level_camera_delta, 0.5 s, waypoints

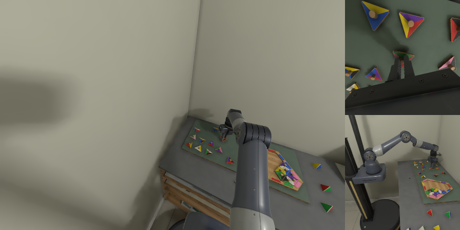R 394 719 567, 0 100 -1, 100 0 3, 10. Base. Camera 768, 0 66 75, 100 0 0

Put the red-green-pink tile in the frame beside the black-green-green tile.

R546469444500527500490 B500500500
